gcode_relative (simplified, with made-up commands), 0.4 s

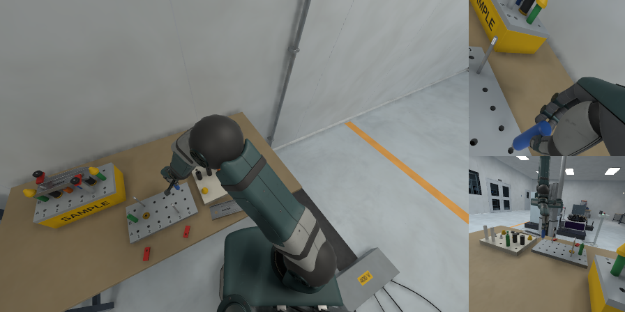R 396 464 161, 0 0 -100, 60 80 0, 14, tips 15 32 124, 24 61 125, 6 60 125. Base. Head 0 54. Camera 13 173 898, 59 0 -81, 0 -100 0

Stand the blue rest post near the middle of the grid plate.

G91 G1 X-56.0 Y48.4 Z-29.9 A0.1 B-0.1 C7.3 S0.0
